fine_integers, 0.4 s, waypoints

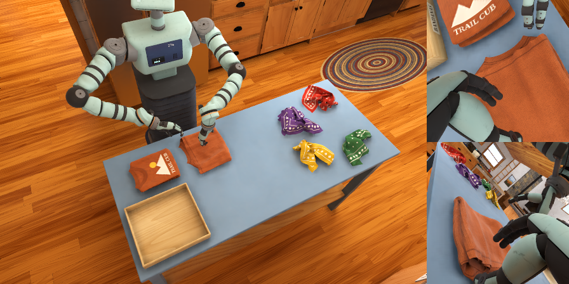R 415 -74 909, 23 36 -91, 48 77 42, 50, tips 12 8 104, 18 71 105, 3 71 105. L 519 62 951, -23 49 -84, -36 76 54, 51, tips 13 -8 104, 18 -71 105, 3 -71 105. Base. Camera 1270 -270 2098, -51 25 -82, 40 92 3
41548,-7443,90938,8206,28369,6274,5018,1227,805,10435,1760,7060,10519,312,7106,10511,51902,6215,95139,6334,-28308,-8327,5070,1256,-758,10433,1798,-7091,10527,314,-7085,10482,0,0,0

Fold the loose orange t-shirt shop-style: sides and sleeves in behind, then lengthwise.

38913,-5269,90946,7699,28586,6319,5005,1231,740,10438,1753,7115,10496,313,7073,10556,51889,6264,95145,6334,-28311,-8323,5076,1262,-770,10435,1798,-7132,10506,311,-7088,10478,2689,-669,-351
